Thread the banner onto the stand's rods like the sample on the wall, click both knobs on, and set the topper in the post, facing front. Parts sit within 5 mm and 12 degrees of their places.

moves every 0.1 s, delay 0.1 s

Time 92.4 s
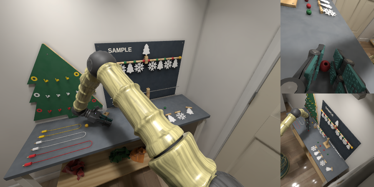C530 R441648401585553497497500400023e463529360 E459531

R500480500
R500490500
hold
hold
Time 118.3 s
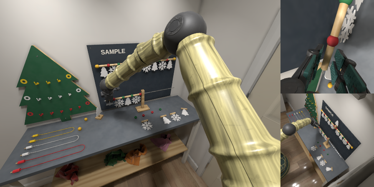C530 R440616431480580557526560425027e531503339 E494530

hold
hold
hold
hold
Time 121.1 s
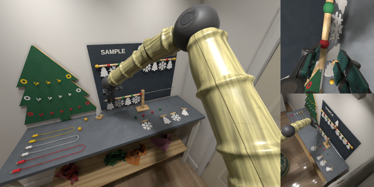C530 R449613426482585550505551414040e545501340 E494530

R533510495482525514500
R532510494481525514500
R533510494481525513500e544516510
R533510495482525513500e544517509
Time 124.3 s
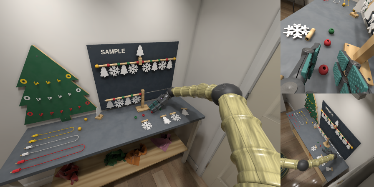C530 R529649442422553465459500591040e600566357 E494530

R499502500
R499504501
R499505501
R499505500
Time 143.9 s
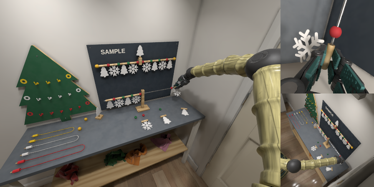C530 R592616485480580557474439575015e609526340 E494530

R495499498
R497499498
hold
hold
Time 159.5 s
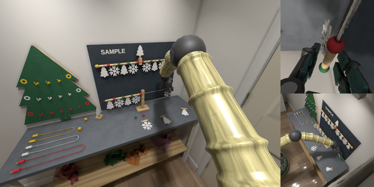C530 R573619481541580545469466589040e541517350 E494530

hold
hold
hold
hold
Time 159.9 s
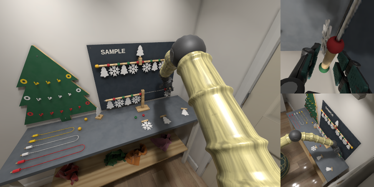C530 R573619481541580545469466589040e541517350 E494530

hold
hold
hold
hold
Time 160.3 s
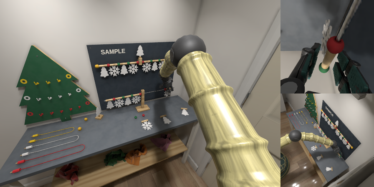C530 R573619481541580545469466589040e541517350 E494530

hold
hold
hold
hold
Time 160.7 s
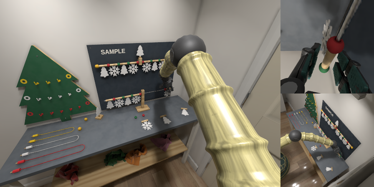C530 R573619481541580545469466589040e541517350 E494530

R500495498
R502489495e507490495
R506483490499501502500e512484492
R512481483496503503487e517481490
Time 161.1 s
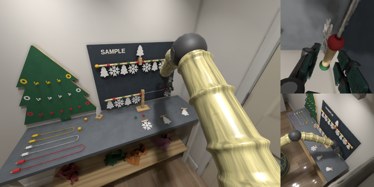C530 R574616480540580545469466589040e543513348 E494530

R520484474493506506500
R528491466489509509500
R536501460486511512500
R538509461484512514500
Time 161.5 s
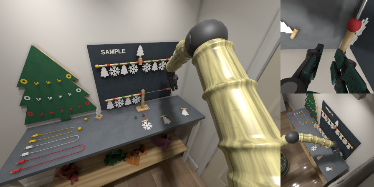C530 R584611467535588531482474595027e559505343 E494530

R536521467483513514500
R533532476483514514500e550529512
R528545486483513514500e546546520
R526552492483513514500
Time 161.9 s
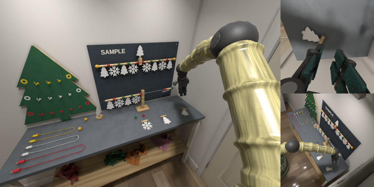C530 R598621454518598503505496600027e580516347 E494530

R521553497485512513500
R515549500488509510500
R508540501492506507500
R502531502495504504500
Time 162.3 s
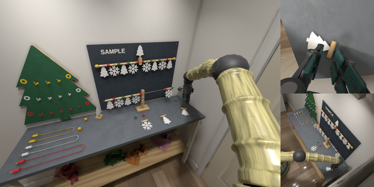C530 R606644453499598481519519596027e589542356 E494530

R500520502498502502500
R498512502
R499504501500501500500
hold
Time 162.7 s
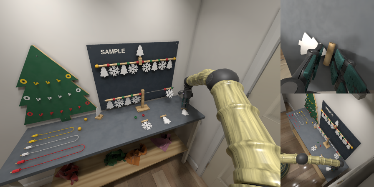C530 R606652454495597478521523595027e589550358 E494530

hold
hold
hold
hold
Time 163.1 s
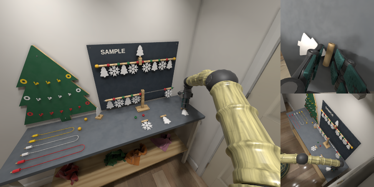C530 R606652454495597478522523595027e589549358 E494530

R499499500
hold
R499499500
hold
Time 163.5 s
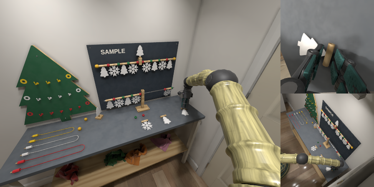C530 R606652454495597478522523595027e589549358 E494530

hold
hold
R500501500500499500500
R501504500500497500500
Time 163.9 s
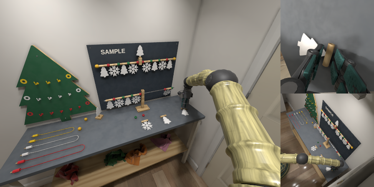C530 R606652454495597478521523595027e589550358 E494530

R501505499
R500504499
R499503499
R499504500
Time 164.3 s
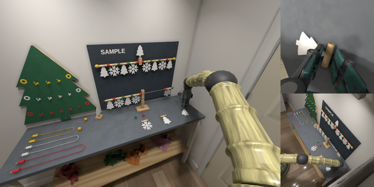C530 R607654454496597478519523596027e589551359 E494530

R499504500
R500504500
R500504499
R499504499
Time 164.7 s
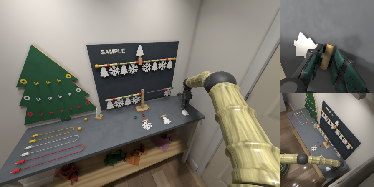C530 R607656454496597478519523596027e589552359 E494530

R499499500
hold
hold
R500499499
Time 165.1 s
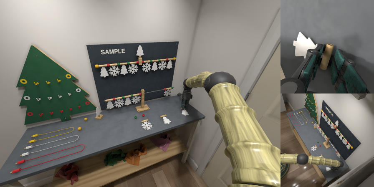C530 R607656454496597478519523596027e589552359 E494530

hold
hold
R499500499500500500482
hold
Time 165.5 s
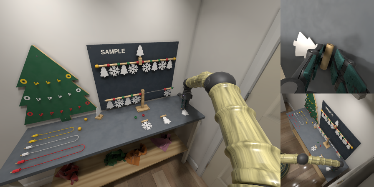C530 R607656454496597478519523596027e589552359 E494530

hold
hold
R500499500
R500496500
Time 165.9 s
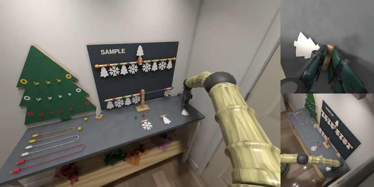C530 R607656454495597478519523595015e589552359 E494530

R500491500
R499482500
R499476500
R499474500
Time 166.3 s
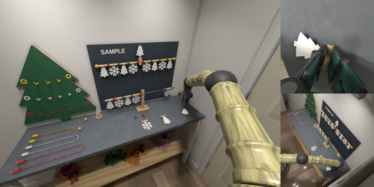C530 R607651454496597478519523596015e589548358 E494530

R499479499
R500488500
R500496500
hold
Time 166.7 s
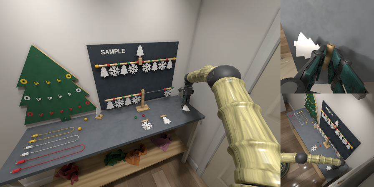C530 R607643454496597478519523596015e588545357 E494530

hold
hold
R499496502504498500500
R498492506507496500500
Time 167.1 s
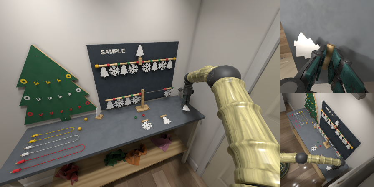C530 R607644454496598478519522596015e589543356 E494530

R496485510513493501500
R494479516519490502500
R493473520523488503500
R492470523526486503500
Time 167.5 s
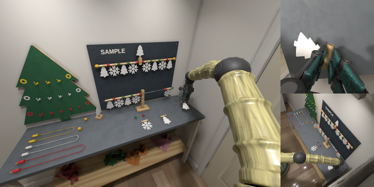C530 R605637460496600500506500600015e593530350 E494530

R492469524528484503500e531470473
R491469524528484503500e536479474
R491471524526486503500e536490478
R491475524524488502500
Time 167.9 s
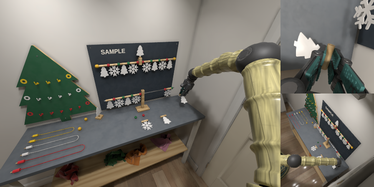C530 R602624471488592538484461591015e606521340 E494530

R491481523518490502500
R490486522512493502500
R491493521507497501500
R491499517
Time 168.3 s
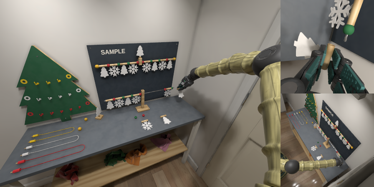C530 R598616481480580556474440576015e611525339 E494530

R493499512
R495499506
R498499502
hold
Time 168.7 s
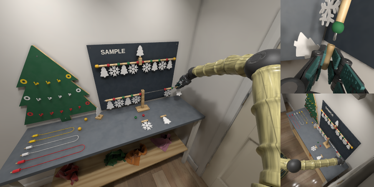C530 R596616486480580557474440575015e609527341 E494530

hold
R500499500
R498499500
R496499499500499500500
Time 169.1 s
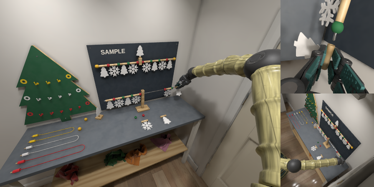C530 R596616486480580557474439575015e609527341 E494530

R494499498
R494499498
R494499498
R495499498
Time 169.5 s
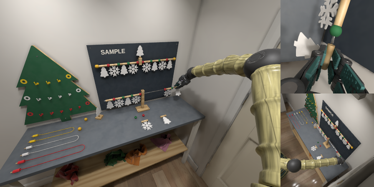C530 R593616486480580557474439575015e608526341 E494530

R495499498
R494499498
R494499498
R494499498
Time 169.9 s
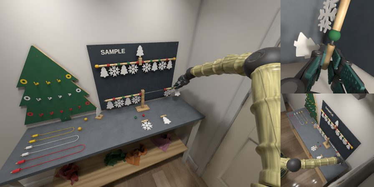C530 R591616485480580557474439575015e607525341 E494530

R495499498
hold
hold
hold
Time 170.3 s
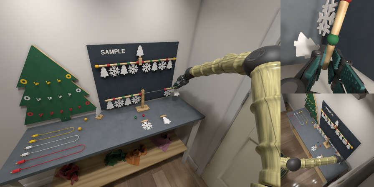C530 R590616484480580557474439575015e607524341 E494530

R497500499
R493499497
R487499495
R483499493
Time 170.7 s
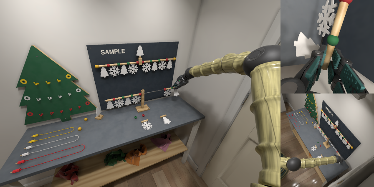C530 R588616484480580557474439575015e605522340 E494530

R478499492
R475499491
R476499491
R480499493
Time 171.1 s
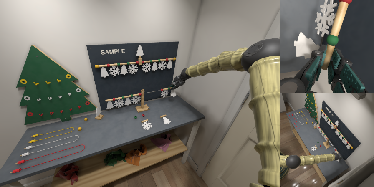C530 R578616480480580557474439575015e600517340 E494530

R486499495e495496499
R491499497500500500512
hold
hold
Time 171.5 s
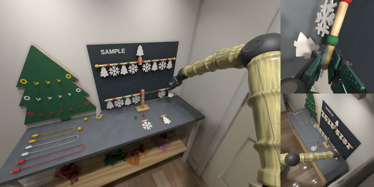C530 R573616479480579557474439575026e598515340 E494530

hold
hold
hold
R499500499
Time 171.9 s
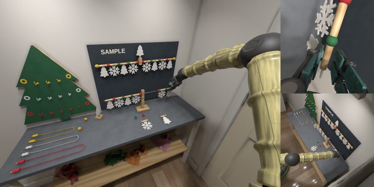C530 R573616479480580557474439575027e598515340 E494530

hold
hold
hold
R500496497
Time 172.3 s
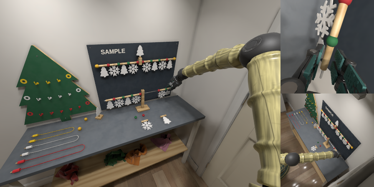C530 R573616478480580557474439575027e598515340 E494530

R500493492499500500513
R497491484497499502500
R492492476495498504500
R485498466492496506500
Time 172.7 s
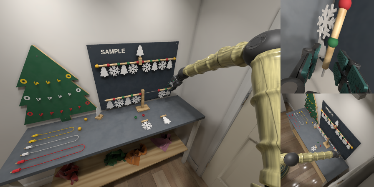C530 R572613474478581555474441577040e601511336 E494530

R476504459489495508500
R469510459486494510500
R462513462485493511500e517512500
R456517466484493511500e512518506
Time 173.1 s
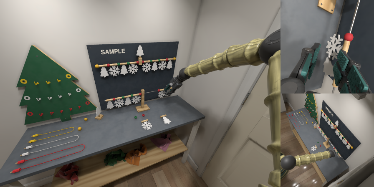C530 R561616457463585538475451584040e608512332 E494530

R452517470484493511500
R449518473484493511500
R447517475485493512500
R447517475485493512500
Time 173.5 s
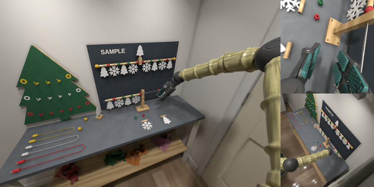C530 R539624444447583514473467591040e608520338 E494530

R448517476484493512500
R447517476484493512500e490534522
R447518476485493512500e488536522
R448518476485493512500e485535521
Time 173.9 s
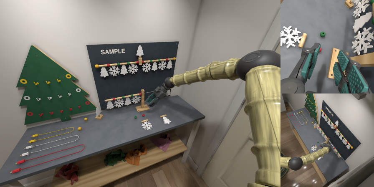C530 R516631434433573490468483593040e603533347 E494530

R451518477485494511500e483536521
R458520482487495509500e483536519
R467523488490496508500
R479524495494497506500
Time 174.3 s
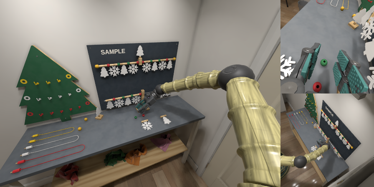C530 R496640426425559470461497592040e595549356 E494530

R489522500496498504500
R495516502
R498510501
R499504501
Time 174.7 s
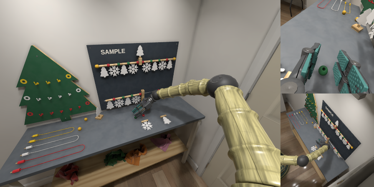C530 R492648426423553465459500591040e592556359 E494530

hold
hold
hold
hold
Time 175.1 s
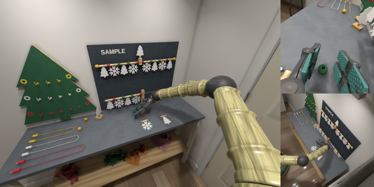C530 R492649426423553465459500591040e592557359 E494530

hold
R500500499
hold
hold
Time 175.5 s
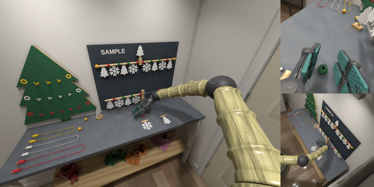C530 R492649426423553466459500591040e592557359 E494530

R500500500
hold
hold
hold
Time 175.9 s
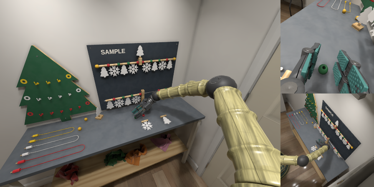C530 R492649426423553466459500591040e592557359 E494530

hold
R500501500
R499503500
R498505500
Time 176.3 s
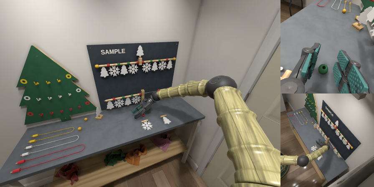C530 R492650426423553466459500591040e592557359 E494530

R499505499
R500505499
R500504500
R499505500
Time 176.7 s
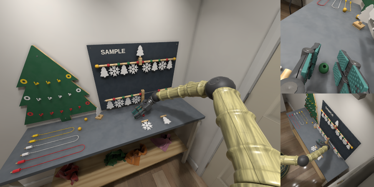C530 R492652426423553466459500591040e591559360 E494530

R499505500
R500505500
R500504500
R500505500
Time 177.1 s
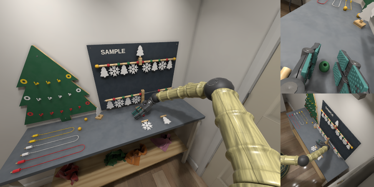C530 R492654426423553465459500591040e591560360 E494530

R500505500
R500500500
hold
hold
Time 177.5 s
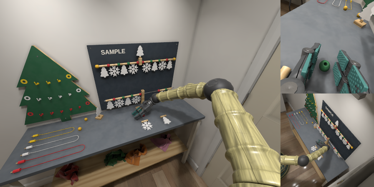C530 R492655426423553466459499591040e591560360 E494530

R500500499
hold
hold
R500500500499500500480
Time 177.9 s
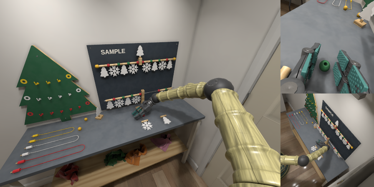C530 R492655426423553466459499591040e591560360 E494530

hold
hold
R499500499
R499498499
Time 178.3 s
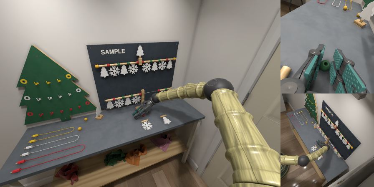C530 R492654426423553465459500591022e591560360 E494530

R500495500500500500497
R500489500
R500481500
R499476500
